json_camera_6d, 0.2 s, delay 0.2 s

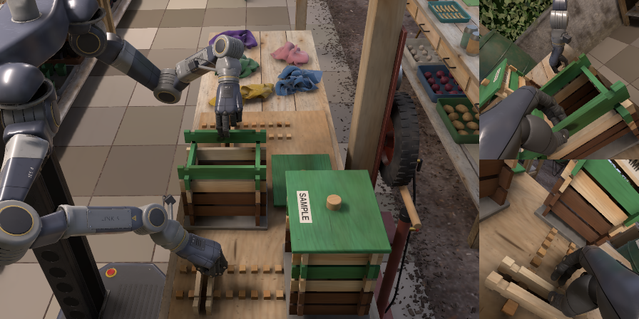R -78 282 1164, 7 78 63, 100 -4 -6, 15, tips 15 32 124, 24 62 125, 6 62 126, -10 40 66, -21 39 59. L -43 -83 1328, 5 82 58, 6 -58 81, 8, tips 15 -36 124, 23 -60 125, 6 -59 125, -10 -43 56, -22 -42 51. Base. Camera 1025, -3 -77 -63
{"right": {"position": [-0.078, 0.282, 1.164], "rotation": [0.025, -0.630, 0.776, 0.997, -0.040, -0.065], "gripper": 0.015, "thumb": [0.015, 0.032, 0.124], "index": [0.024, 0.062, 0.125], "middle": [0.006, 0.062, 0.126], "ring": [-0.010, 0.040, 0.066], "little": [-0.021, 0.039, 0.059]}, "left": {"position": [-0.043, -0.083, 1.328], "rotation": [-0.997, 0.005, 0.073, 0.056, -0.578, 0.814], "gripper": 0.008, "thumb": [0.015, -0.036, 0.124], "index": [0.023, -0.060, 0.125], "middle": [0.006, -0.059, 0.125], "ring": [-0.010, -0.043, 0.056], "little": [-0.022, -0.042, 0.051]}, "base": [0.000, 0.000, 0.000]}

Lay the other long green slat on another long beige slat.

{"right": {"position": [-0.078, 0.282, 1.164], "rotation": [0.025, -0.630, 0.776, 0.997, -0.040, -0.065], "gripper": 0.015, "thumb": [0.015, 0.032, 0.124], "index": [0.024, 0.062, 0.125], "middle": [0.006, 0.062, 0.126], "ring": [-0.010, 0.040, 0.066], "little": [-0.022, 0.039, 0.059]}, "left": {"position": [-0.042, -0.071, 1.339], "rotation": [-0.997, 0.006, 0.073, 0.056, -0.579, 0.813], "gripper": 0.000, "thumb": [0.015, -0.043, 0.122], "index": [0.023, -0.056, 0.124], "middle": [0.006, -0.056, 0.123], "ring": [-0.010, -0.043, 0.056], "little": [-0.022, -0.042, 0.051]}, "base": [0.000, 0.000, 0.000]}
